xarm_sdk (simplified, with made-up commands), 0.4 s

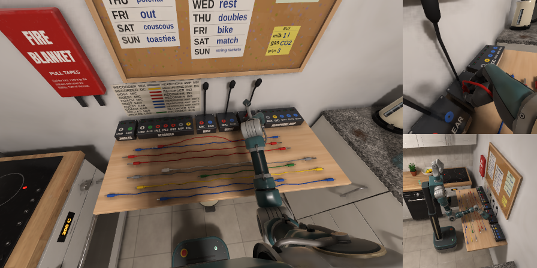R 641 -318 992, 71 15 -69, 24 -97 3, 8, tips 15 30 124, 15 63 125, 6 44 74, -10 41 66, -21 39 60. Base. Head -7 52. Camera 129 -13 1546, 62 -7 -78, -12 -99 0
arm.set_servo_cartesian([640.5, -318.0, 991.8, 177.2, -46.3, 16.0])
arm.set_gripper_position(72)
arm.move_thumb(15.0, 30.2, 124.1)
arm.move_index(15.1, 63.2, 125.4)
arm.move_middle(6.1, 43.5, 74.0)
arm.move_ring(-9.9, 40.7, 65.8)
arm.move_little(-21.1, 38.9, 59.7)
base.move(0.0, 0.0, 0.0)
head.move(-6.9, 51.6)

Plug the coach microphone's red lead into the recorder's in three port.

arm.set_servo_cartesian([591.4, -299.5, 1024.1, 176.0, -45.0, 22.9])
arm.move_thumb(15.1, 29.8, 124.1)
arm.move_index(14.8, 63.8, 124.9)
arm.move_middle(5.9, 43.9, 73.7)
arm.move_ring(-9.9, 40.8, 65.9)
arm.move_little(-20.7, 38.7, 59.7)
base.move(0.0, -0.1, 0.0)
